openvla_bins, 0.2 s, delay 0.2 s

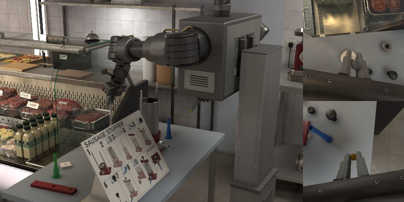R 223 38 2280, -54 78 33, 16 -29 94, 14. L -210 4 2088, -35 72 60, 72 -20 66, 12. Base. Camera 842, 0 -96 -29

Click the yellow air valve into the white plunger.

128 128 128 128 128 128 1 128 130 129 128 128 128 3 128 128 128
